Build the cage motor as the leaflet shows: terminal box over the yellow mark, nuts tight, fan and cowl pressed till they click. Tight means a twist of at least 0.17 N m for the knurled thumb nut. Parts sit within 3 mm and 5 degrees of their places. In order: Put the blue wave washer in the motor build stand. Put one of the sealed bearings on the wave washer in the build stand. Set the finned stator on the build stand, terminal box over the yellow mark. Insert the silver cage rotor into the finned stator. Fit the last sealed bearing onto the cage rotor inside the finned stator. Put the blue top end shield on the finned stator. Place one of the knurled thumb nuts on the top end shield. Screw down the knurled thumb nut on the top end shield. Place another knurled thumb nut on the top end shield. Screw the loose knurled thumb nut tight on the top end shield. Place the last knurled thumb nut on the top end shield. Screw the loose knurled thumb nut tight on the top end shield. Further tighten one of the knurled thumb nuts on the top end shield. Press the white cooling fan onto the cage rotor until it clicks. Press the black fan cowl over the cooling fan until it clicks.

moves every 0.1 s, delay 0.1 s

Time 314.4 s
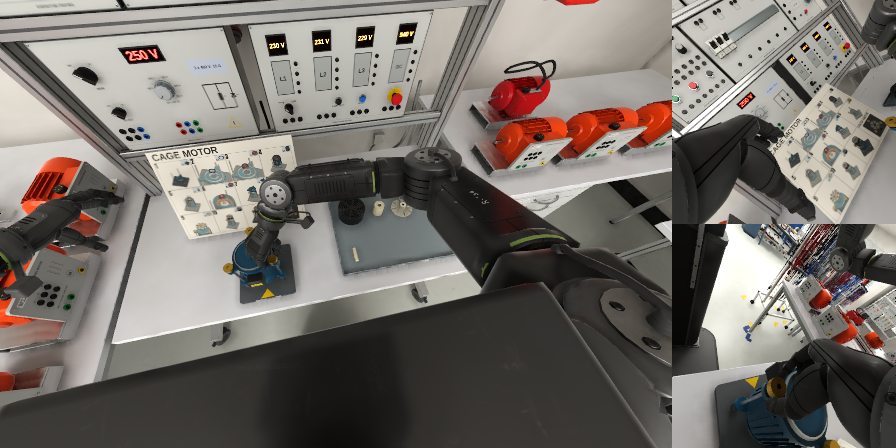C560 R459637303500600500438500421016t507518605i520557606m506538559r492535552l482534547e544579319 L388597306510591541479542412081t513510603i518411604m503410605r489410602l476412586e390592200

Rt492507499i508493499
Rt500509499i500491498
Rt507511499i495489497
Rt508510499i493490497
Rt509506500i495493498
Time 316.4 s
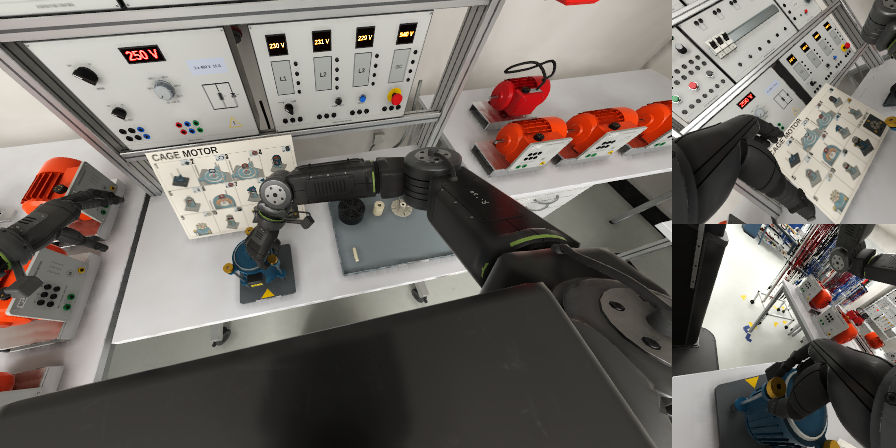C560 R459637303500600500438500421015t504519605i523556606m506538559r492535552l482534547e544579319 L388597306510591541479542412081t513510603i518411604m503410605r489410602l476412586e390592200

Rt497509499i504492499
Rt505510499i497490498
Rt509511499i494489497
Rt509506500
Ri494492497
Rt509505499i494493497
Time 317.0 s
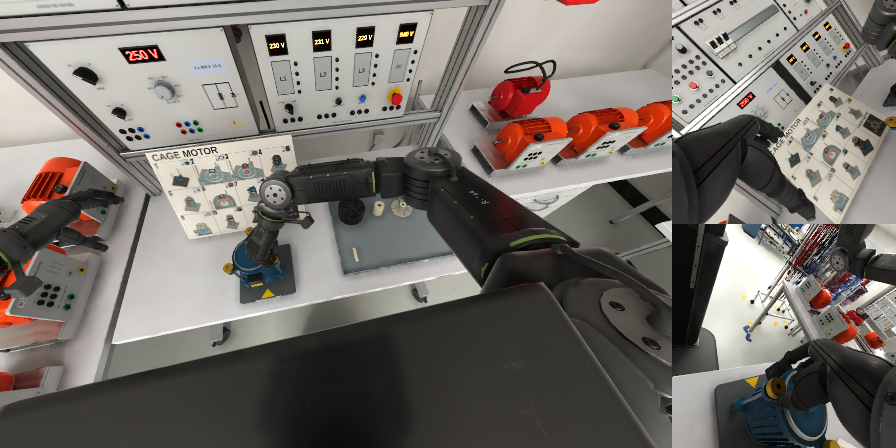C560 R459636303500600500438500421003t502527605i525549606m506538559r492535552l482534547e544579319 L388597306510591541479542412081t513510603i518411604m503410605r489410602l476412586e390592200

Rt510506498i494493497
Rt511507498i494493497
Rt511507498i494492497
Rt511508497i494491496
Rt510509497i495490496
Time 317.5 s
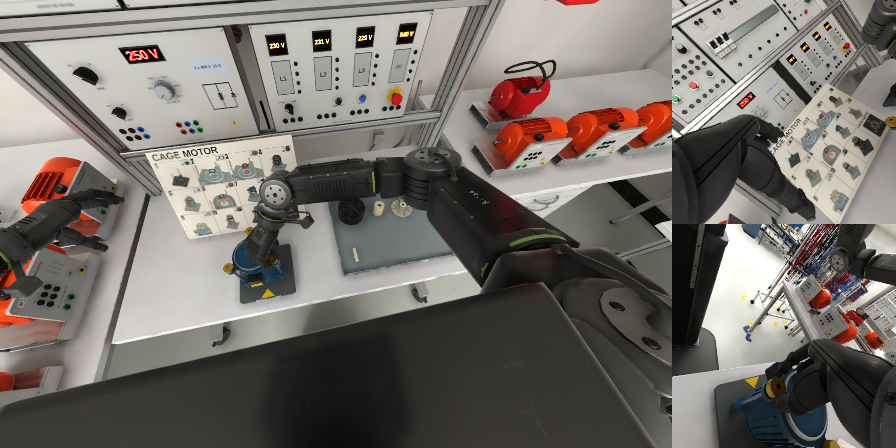C560 R459637303500600500438500421009t508523605i519552606m506538559r492535552l482534547e544580319 L388597306510591541479542412081t513510603i518411604m503410605r489410602l476412586e390592200

Ri497490497
Rt504499500i497501500
Rt503496500i498504500
Rt502496500i499504500
Rt498497500i503503500
